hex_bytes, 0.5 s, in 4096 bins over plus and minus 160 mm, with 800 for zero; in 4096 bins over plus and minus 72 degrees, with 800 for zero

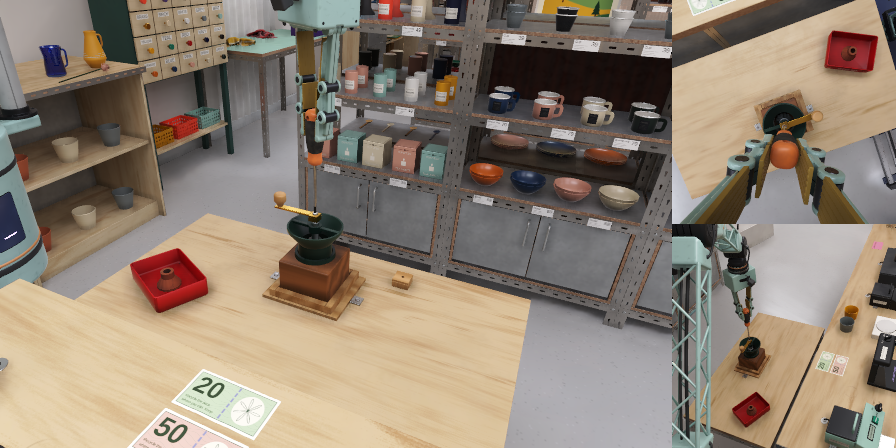R -29 256 817, -1 100 0, -60 -1 80, 31. Base. Camera 1417, 1 49 87, 100 -2 0

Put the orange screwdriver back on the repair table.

78F66877880C824502D73800800800
